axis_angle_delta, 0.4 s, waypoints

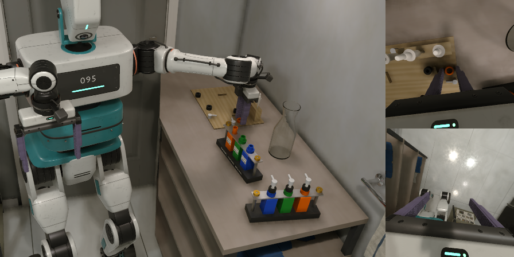R 332 -168 257, 0 0 -100, 0 -100 0, 128. L 94 662 22, 0 0 -100, 98 -18 0, 38. Base. Camera 1310 -381 1088, -67 45 -58, 49 87 10

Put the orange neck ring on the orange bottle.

right position: 0.0 0.0 0.0
left position: 0.0 0.0 -0.1; rotation: 0.99 -0.03 0.14 0.1; gripper: 2.7
base: 0.0 0.0 0.0
